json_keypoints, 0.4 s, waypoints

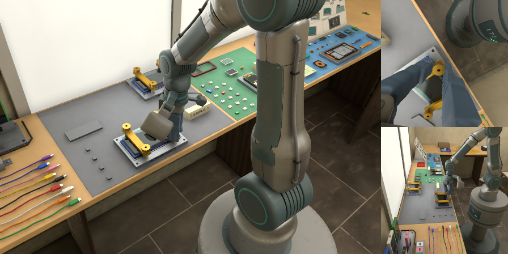R 358 -150 57, -3 6 -100, -29 95 6, 25. Base. Camera 22 474 760, 30 -67 -68, -88 -47 6
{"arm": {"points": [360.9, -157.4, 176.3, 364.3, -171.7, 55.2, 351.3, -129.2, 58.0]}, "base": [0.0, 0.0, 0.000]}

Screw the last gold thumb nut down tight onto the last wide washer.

{"arm": {"points": [365.6, -158.2, 177.1, 359.2, -166.5, 56.3, 379.2, -137.4, 58.4]}, "base": [0.3, 0.2, 0.001]}
